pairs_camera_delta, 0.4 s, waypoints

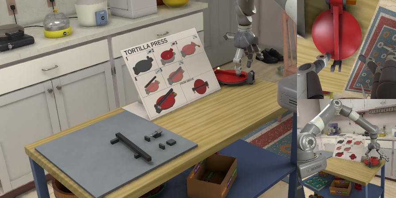R 450 -151 1929, 9 91 42, 60 -38 70, 85, tips 0 -60 176, 30 122 159, 0 48 177, -30 123 158. Camera 734, -8 -91 -40

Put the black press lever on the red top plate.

position x=-38 y=+3 z=-79 rotation rx=-0.1 ry=+0.0 rz=-0.1 grip=-18 thumb thumb_x=+0 thumb_y=-1 thumb_z=+0 index index_x=+0 index_y=+3 index_z=-3 middle middle_x=+0 middle_y=-20 middle_z=-17 ring ring_x=+0 ring_y=+2 ring_z=-2
